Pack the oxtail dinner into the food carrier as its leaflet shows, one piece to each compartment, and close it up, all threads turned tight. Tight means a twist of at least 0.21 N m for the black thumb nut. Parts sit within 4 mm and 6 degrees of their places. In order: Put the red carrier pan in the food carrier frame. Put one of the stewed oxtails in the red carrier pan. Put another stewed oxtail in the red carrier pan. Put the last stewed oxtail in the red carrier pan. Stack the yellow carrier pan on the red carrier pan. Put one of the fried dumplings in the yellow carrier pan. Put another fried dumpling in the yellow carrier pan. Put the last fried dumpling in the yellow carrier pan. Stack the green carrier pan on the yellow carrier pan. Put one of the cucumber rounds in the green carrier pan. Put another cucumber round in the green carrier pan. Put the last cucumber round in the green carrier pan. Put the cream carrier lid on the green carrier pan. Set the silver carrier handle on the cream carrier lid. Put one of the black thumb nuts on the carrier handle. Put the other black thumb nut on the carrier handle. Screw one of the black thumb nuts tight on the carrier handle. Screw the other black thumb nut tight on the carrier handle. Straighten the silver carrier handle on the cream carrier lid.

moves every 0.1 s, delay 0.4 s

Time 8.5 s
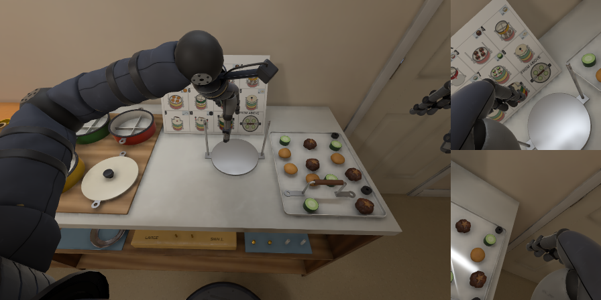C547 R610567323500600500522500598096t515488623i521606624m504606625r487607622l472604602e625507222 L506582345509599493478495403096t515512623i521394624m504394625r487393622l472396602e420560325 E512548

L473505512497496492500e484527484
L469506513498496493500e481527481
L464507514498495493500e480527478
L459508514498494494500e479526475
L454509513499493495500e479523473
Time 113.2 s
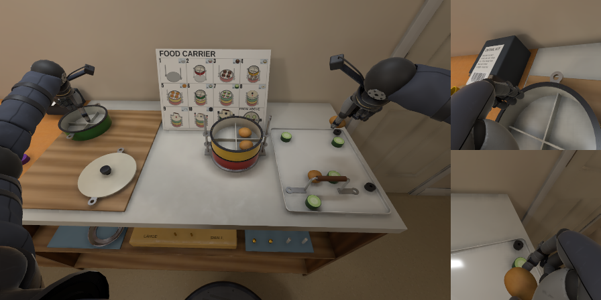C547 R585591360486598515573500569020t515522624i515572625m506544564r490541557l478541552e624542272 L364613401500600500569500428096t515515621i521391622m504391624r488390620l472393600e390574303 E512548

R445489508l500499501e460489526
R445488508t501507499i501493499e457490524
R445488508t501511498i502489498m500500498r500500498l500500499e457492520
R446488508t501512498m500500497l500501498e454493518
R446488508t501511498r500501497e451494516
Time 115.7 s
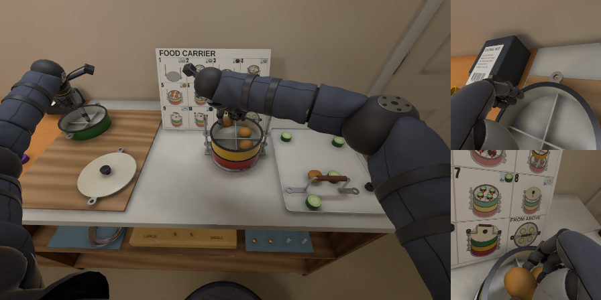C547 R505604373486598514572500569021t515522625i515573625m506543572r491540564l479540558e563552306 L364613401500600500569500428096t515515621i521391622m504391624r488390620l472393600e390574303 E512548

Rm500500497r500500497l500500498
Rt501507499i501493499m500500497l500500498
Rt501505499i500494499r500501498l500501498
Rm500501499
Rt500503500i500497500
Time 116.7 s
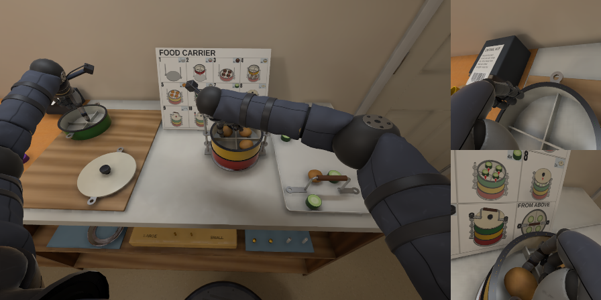C547 R505612372486598514572500569020t515522624i515572625m506544566r490541559l478541553e562560306 L364612401500600500569500428096t515515621i521391622m504391624r488390620l472393600e390574304 E512548

Rt500496500i500503500m500500504l500500502
Rt500496500m500500505r500500502
Rm500500504r500500502l500500502
Rt500497500m500500503r500500502
R500495500500497500500t499497500r500500502l501500502
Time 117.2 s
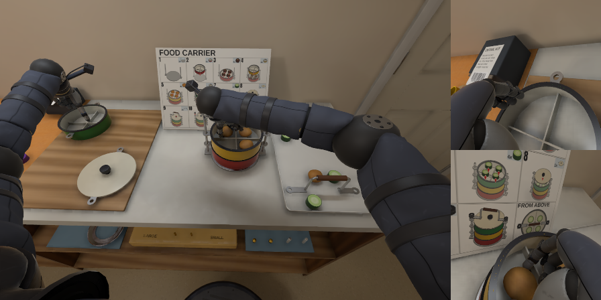C547 R505612373486598515572500569026t515519624i515577625m506544568r490540560l478540555e562560306 L364612401500600500569500428096t515515621i521391622m504391624r488390620l472393600e390574304 E512548

R500485500500492501500t499497500r500500502
R501475500500487501500r500500502l500500502
R501468500500483500500t500501500l500500501
R501466499500482500500t500501500r500500501
R503465499500482500500
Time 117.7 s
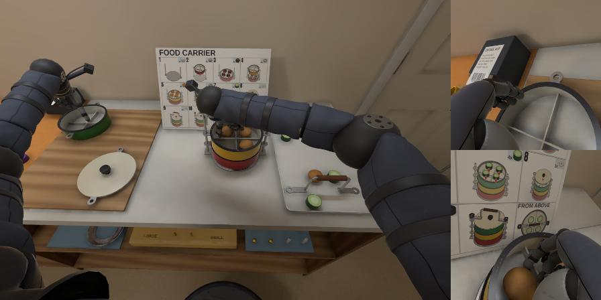C547 R505612373486598514571500571030t515516624i515578625m506543574r490540563l478540557e563560306 L364613401500600500569500428096t515515621i521391622m504391624r488390620l472393600e391574304 E512548

R507466497500481500500e524481495
R511468495500481501500
R518473492500482501500
R524480488500482501500
R528486486500481500500
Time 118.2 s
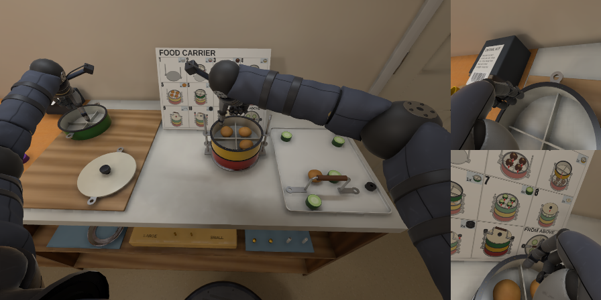C547 R505595372482598509547500588031t515515624i515578625m506543574r490540565l478540559e573552305 L364612401500600500569500428096t515515621i521391622m504391624r488390620l472393600e390574304 E512548

R530492485499481500500
R530496485499482501500
R531499485500482501500e538506479
R531500485500482500500
R531500484500482500500
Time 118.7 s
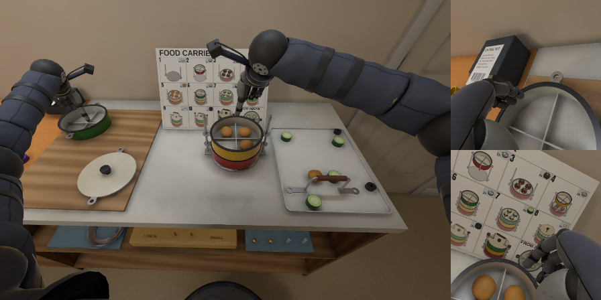C547 R515582367480598503514500599031t515515624i515578625m506543574r490540566l479540559e591548299 L364613401500600500569500428096t515515621i521391622m504391624r488390620l472393600e390574304 E512548

R531501484499481500500
R531500485499481500500
R530500485500481500500
R530500484500482501500
R531499484499482501500
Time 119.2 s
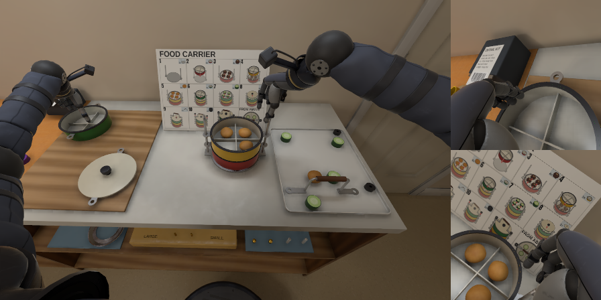C547 R532582358480598496480500598031t515515624i515578625m506543574r490540566l479540559e610552288 L364614401500600500569500428096t515515621i521391622m504391624r488390620l472393600e390574304 E512548

R531500485499481500500
R530500485500481500500
R530501485500481500500
R530502484500481500500e509501488
R530504484499482500500
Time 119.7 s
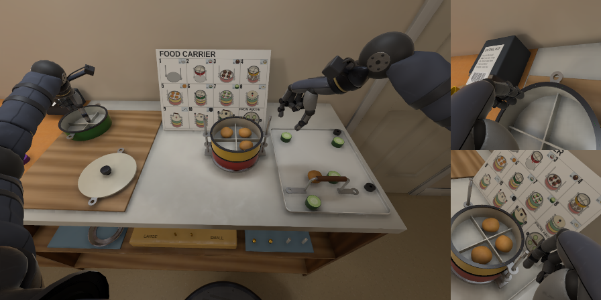C547 R548582349481598489448500585031t515515624i515578625m506543574r490540566l479540559e622557277 L364613401500600500569500428096t515515621i521391622m504391624r488390620l472393600e390574304 E512548

R530510485500485500500
R529521486500488500500
R524533488499493500500
R516544492
R508550496
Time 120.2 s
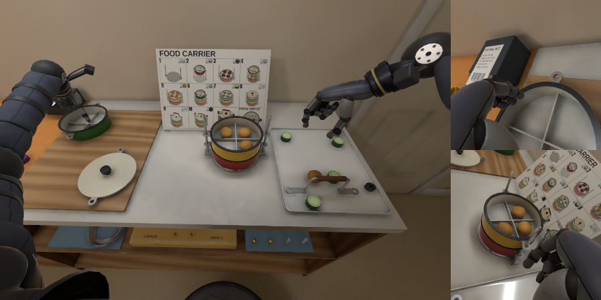C547 R565583341486598483422500562031t515515624i515578625m506543574r490540566l479540559e627559269 L364613401500600500569500428096t515515621i521391622m504391624r488390620l472393600e390574304 E512548

R502551498e501518492
R500544499e500513495
R500531500
R500517500
R500507500
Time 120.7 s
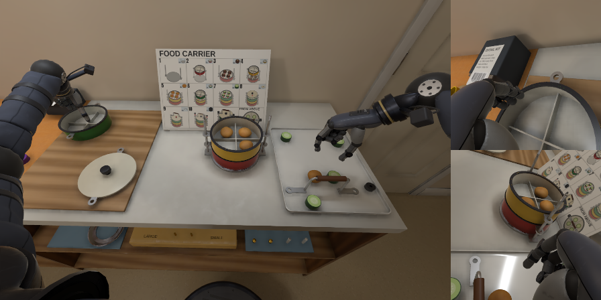C547 R576602335488597481415500553031t515515624i515578625m506543574r490540566l479540559e631568262 L364613401500600500569500428096t515515621i521391622m504391624r488390620l472393600e390574304 E512548

hold
hold
R500506500t500497500i500504500
R500513500
R500518500
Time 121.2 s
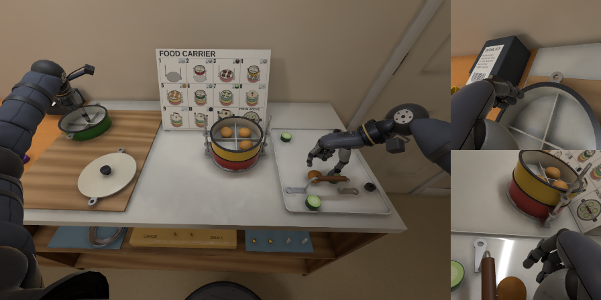C547 R576617335488597481415500553031t515515624i515578625m506543574r490540566l479540559e630573260 L364613401500600500569500428096t515515621i521391622m504391624r488390620l472393600e390574304 E512548

R500520500
R500517500
R500512499
R500506499
hold
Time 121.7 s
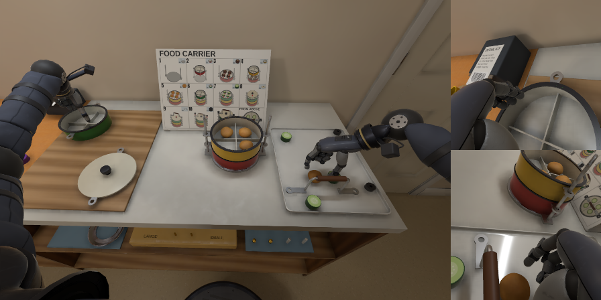C547 R576621335488597481415500553035t515512624i515582625m506543574r490540566l479540559e630575260 L364613401500600500569500428096t515515621i521391622m504391624r488390620l472393600e390574304 E512548

R500500500
hold
Rt500505500i499496500 L500501500
Rt500506500i499490500 L500507500
Ri500495500 L500514500
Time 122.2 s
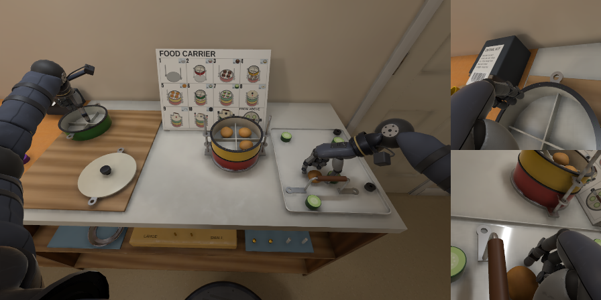C547 R576627335488597481415500553035t515512624i515582625m506543574r490540566l479540559e629577260 L364613401500600500569500428096t515515621i521391622m504391624r488390620l472393600e390574304 E512548

Rt500504500i500494500 L500520500
Rt500504500 L500522500
Rt500499500i500499500 L500518500
Rt500505499i501494499 L500513500
Rt501510498i502489498m500500497r500500497l500500498 L500507499
Rt501515498i502486497
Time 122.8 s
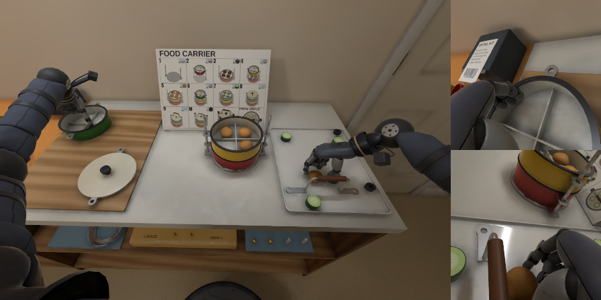C547 R576627335488597481415500553026t515518624i515574626m506543574r490540566l479540559e629577260 L364620401500600500569500428096t515515621i521391622m504391624r488390620l472393600e391576303 E512548

Rt501513498m500500497r500500497l501500497
R500498500t501515498i501485497m500500497r500500497
R499487500t501514497m500500497l501501498
R496474501501502500500m500500497r500500497l500500498
R487463504501503500500t500512498i501488498m500500497l500500498
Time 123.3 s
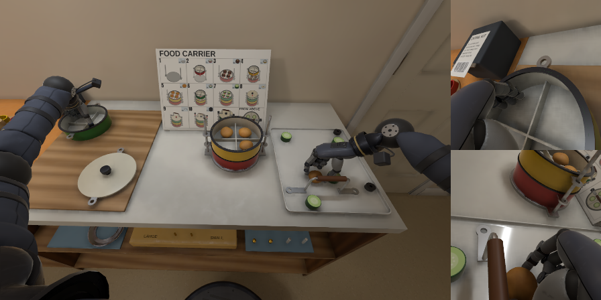C547 R576627335488597481415500553022t515520624i516572625m506543571r491540563l478540557e629577260 L363625401500600500569500428096t515515621i521391622m504391624r488390620l472393600e392578303 E512548

R478458506500504500500t500509498i501491498m500500497r500500497l500500498e498482512 L500500500
R467461510499504500500t500506499i501494499m500500497r499501498l500501498
R459469512500504500500t500504499i501496499m500501498
R454476513500504500500t500502500i501498500m500501500r499502500
R452479514500504500500t499501500i500498500m500500502r500501501l500500501
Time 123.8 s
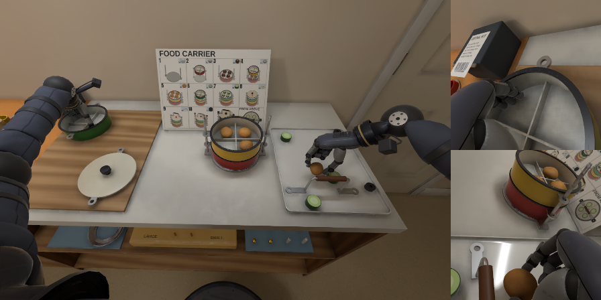C547 R572615336488598482417499555019t516522624i515569625m506544566r491540559l479540554e630574261 L363625401500600500569500428096t515515621i521391622m504391624r488390620l472393600e391578303 E512548

R451480514500504500500i500499500m500500503r500501503l500499502
R452480514500505500500t500501500m500500504r500500503l501499503e476486530
R452480514500505500500t500501500i500499500r500499503
R452480514501504500500m500500503r500499502l501500502
R452480514501504500500t500501500i500499500m500499503r500500502l500500502
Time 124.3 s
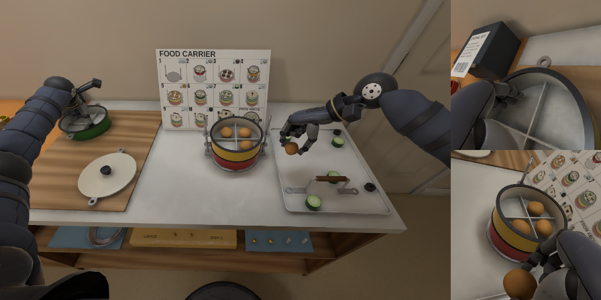C547 R549600343487598482421500561021t515521624i515570626m506544566r490541558l478541553e623568274 L364625401500600500569500428096t515515621i521391622m504391624r488390620l472393600e392578303 E512548

R452481514500504500500r500500502
R453481513500504500500
R456482512501504500500t500501500m500500501l500500501e466483520
R467487509501504501500r500500501
R479491506
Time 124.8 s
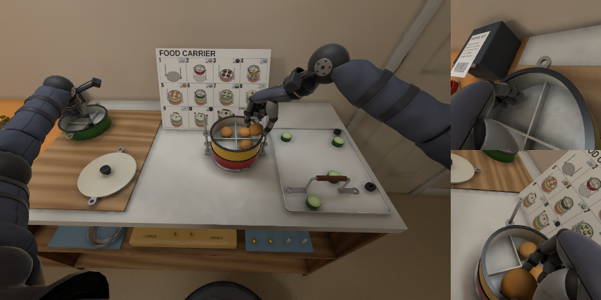C547 R523589351486598484426500568022t515520624i515571626m506543571r490541563l479540557e607561290 L364624401500600500569500428096t515515621i521391622m504391624r488390620l472393600e392578303 E512548

R491496503m500501501
Rt501501500
hold
hold
R500509500t500504499i500497499 Lt500505497i500495497m500495497r500495497l500495497
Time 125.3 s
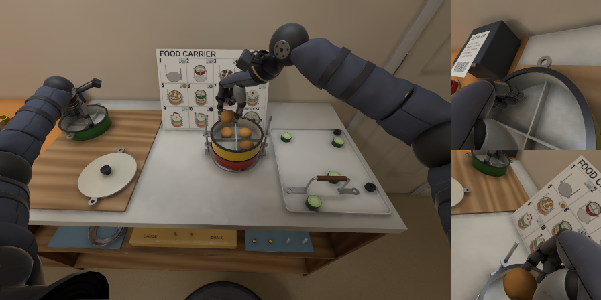C547 R505582357484598485430500572023t515519625i515572626m506543572r490541564l478540558e592554299 L364625401500600500569500428096t515515621i521391622m504391624r488390620l472393600e392578303 E512548

R500519501m500500499 Lt500511494i500487491m500488491r500487491l499488491
R500532501t500505499i500496499r500500499 Lt501518489i500481486m500480485r500484488l498484486
R500541500t500508499i501492499m500500498r500500498l501500499 L501499499t500516488i500484488l498488487
R500544499t500513498i501488498m500500497r500500497l501500498e502520498 L502499498t501517486m500489493r500492493l497490489
R500541499t501515497i502485497m500500497r500500497 L502498497t501521483i500493495m499486492r500491493l499496495
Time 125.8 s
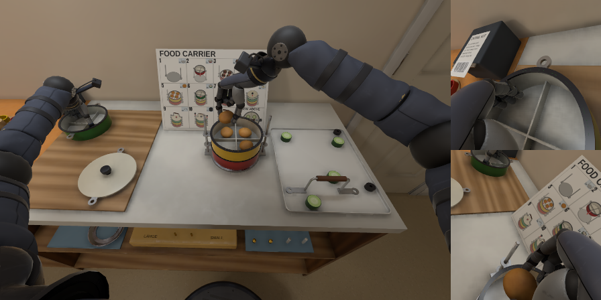C547 R504585357484598485430500572023t515519624i515571626m507544572r490541564l478540558e591555300 L364625401500600500569500428096t515518620i521389621m504388622r488387618l472390598e392578303 E512548

R501533500t501512498i502488497m500500497r500500497l500500498 L503498497t501524480i500493495m499485491
R501525500t500508499i501491498m500500497r500500497l500500498 L504498497t502527478i500492494m499484490r499489492
R501517500t500506499i501494499m500500497l500501498 L504498497t503530475i500491493m499483489r499489492
R500512499t500504499i500496499r500501498l500501498 L502498497t504533472i500490493m498482488r499488491
R500506499i500497500m499500500r500501500 L501498497t506536468i500490492m498480486r499487490
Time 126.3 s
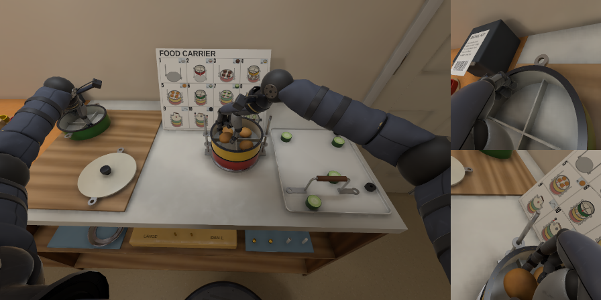C547 R504606357484598484430500572020t515522624i515570625m507544569r490541561l479540556e592565298 L364625400500600500569500428096t513518618i521375611m505379613r488376609l469375583e391579302 E512548

Rt500502500i500498500m500500502r500500502l500500501 L501499498t507539465i500489492m498479486r499486490
Rm500500503r500500503l501499502 Lt508540462i501489491m498479485r499486489
Rm500500503r500500503l501499503 Lt509540462i501488491m498478484r499485489
R501500499t499502500i500498500m500500503 Lt510541462m498477484r499484488
Rm500500503r500499502l500500502 Lt512541462i501487491m497476483r499484488
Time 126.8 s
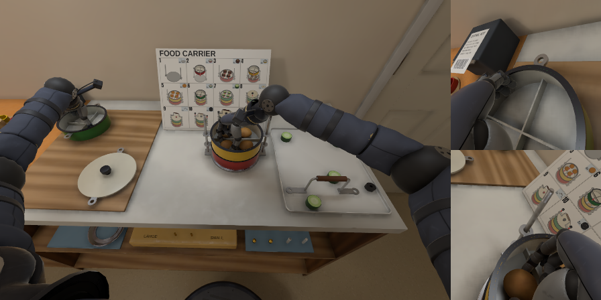C547 R504613357484598485430500572021t515521624i515570626m506544566r490541559l478541553e592571298 L366625399500600500569500428096t511516618i521374609m505377612r488374607l469375583e390579301 E512548

Rt500502500 Lt513541461i501487490m497475482r499483487
Rt500501500m500500502r500500502 Lt513542461i501487490m497475481
Rl500499501 Lt513543460i501487490m497475480r498483486
R501500500 Lt513543460i501487490m496475480r498482486
Rm500500501 Lm496475479r498482485
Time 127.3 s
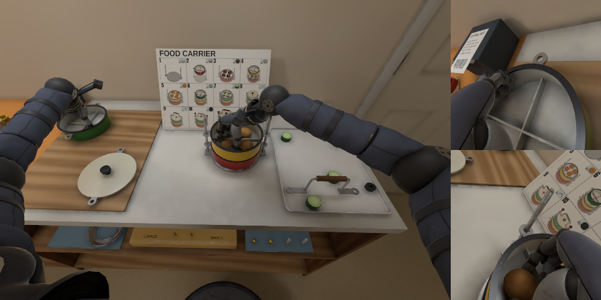C547 R504613357484598485430500572022t515520625i515571626m506544570r490541563l479540557e592571298 L366625399500600500569500428096t513515619i521372608m505375611r488373606l469375583e390579300 E512548

Li500488490m496475479
Lr497482485
Li500489490m495475479r497482484
Rt500501500i500499500 L501492499500502500500
Rt500501500i500499500 L503480499500506500500r497481483
R501500499t500499500i500502500 L510467497500509500500m495476479
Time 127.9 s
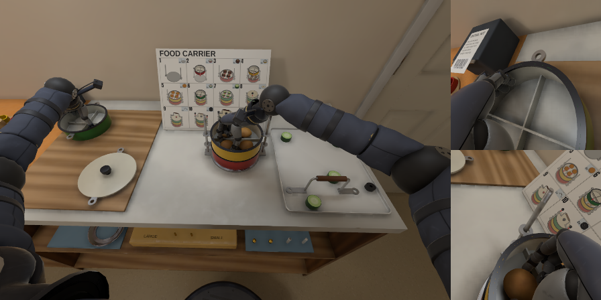C547 R504613357484598485430500572022t515520625i515571626m507543572r490541564l478539558e592571298 L366625399500600500569500428096t516512620i521370607m505372610r488371606l469375583e390579301 E512548

Rt500497500i500503500 L521460494500513500500e487485490
Rt500496500i500504500 L533461491500515501500
Rt500494500i500507500 L542469489500515501500i501491492r497482483
Rt500498500m500500501r500500501l500500501 L548477488499515500500
Ri500502499 L550482487499515500500r497481482
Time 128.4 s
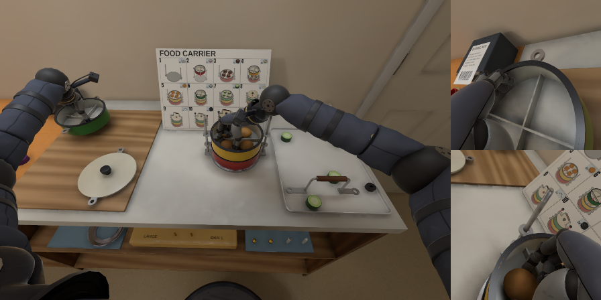C547 R505613357484598485430500572024t515519625i515573626m507543572r490541564l479539558e592571297 L369615398500600499562499421096t516511621i521369606m504370609r488370605l469375583e388577299 E512548

Rm500500501r500499501 L551484487499516500500
Rm500500501l501500501 L552484487499516499500i501492493
R500493499501500499500r500500501 L552483487499515499500t510546458m495477479r496481482
R500481499502499498500 L552483487499515500500r496481481
R502467499503498498500 L552484487499515500500i501493494
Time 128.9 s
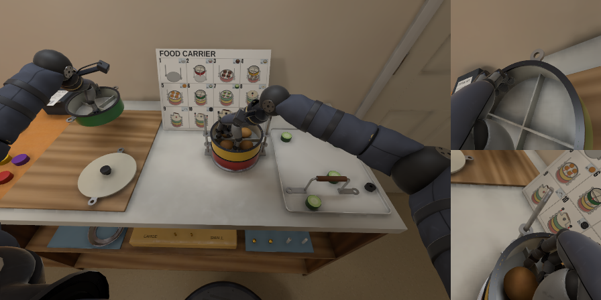C547 R505613357484598485430500572031t515515625i515579626m506543573r490541565l478539559e592571297 L392602392498600499537500407096t516511621i521369606m504370609r488370605l469375583e382573294 E512548

R507456498504497497500e505473501 L552484487499515500500e508500511
R518457494505496496500 L551483487499516500500i501493495e510497514
R533468490505496496500 L551483486499516500500t510546458i501494495
R544485487505496496500 L552484486499515500500i501494496r496481481
R549499487505496496500 L552484487499515500500
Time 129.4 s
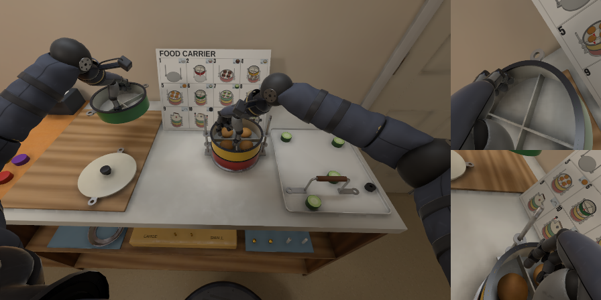C547 R505603357487598488429499570031t515515625i515578625m506543574r490540566l479539560e592566298 L420594385498600498509498400096t516511621i521369605m504370609r488370605l469375583e384573296 E512548

R550509486505496496500 L552483487499515500500m495477480
R550512486505496496500e536505470 L551483487500515500500i502495496
R549511486505496495500e534503468 L550484487500515500500
R549511486505496495500e531503468 L550484487499515500500r496480481
R550512486505496496500e528505467 L551484487499515500500
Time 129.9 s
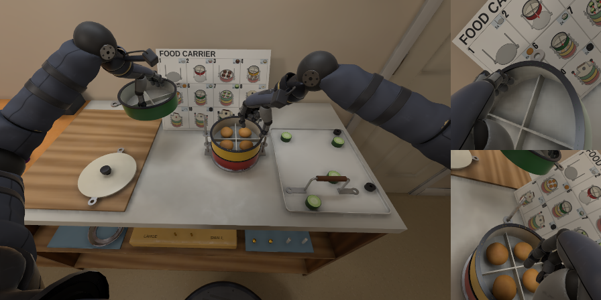C547 R526593352495600497424498565031t515515625i515579625m506543574r490540566l479539560e606559291 L447585378497600497480497402096t515511621i520369606m504370609r487370604l469375583e391573305 E512548

R550512487504497496500e526505465 L551484487499515500500i502496497
R550511486504497496500e523503464 L551483487500515500500t512546459m494478480
R550512485505496496500e522502461 L550483486500515500500
R549512486505496496500 L549485487500515500500i503497498
R549513486505496495500 L548489488500514500500
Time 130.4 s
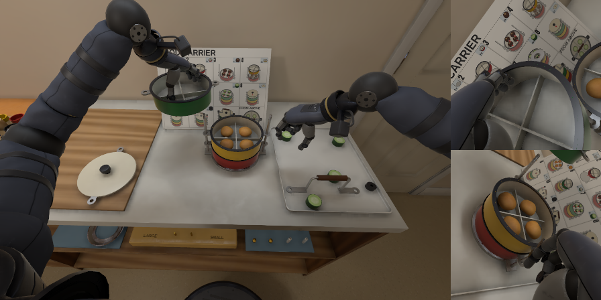C547 R553599344503600507419498559031t515515625i515579625m506543574r490540566l479539560e625561273 L475576371495600497453495412096t513511621i520369606m504369609r487369604l469375583e406572317 E512548

R546517488504497496500 L542497489499511500500m495478480
R541524489 L534506491r497480481
R530525492 L524516493i503498498
R516521496 L515525495
R505514499 L508530498i502498499
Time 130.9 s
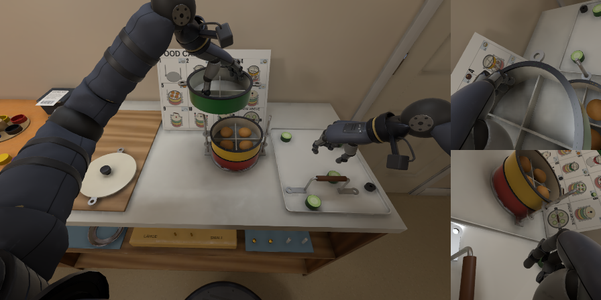C547 R580607337511598517415500553031t515515625i515579625m506543574r490540566l479539560e635564252 L501570364494600498431494428096t514511621i521369606m504370609r487369604l469375583e424568326 E512548

R500507500 L503532500i501498499
L501529500
L500523499t512546459i500499499m495478481
L500514499
L500505499
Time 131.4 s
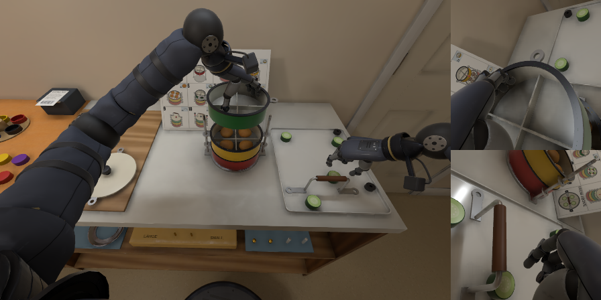C547 R591617334511598518415500553031t515515625i515579625m506543574r490540566l479539560e638566243 L512582361494600497430494429096t514511621i522369606m504370609r487369605l469375583e432573327 E512548

Lt512546459r498480480
Li500499500m496479481
Li499499500
Li499500500
hold
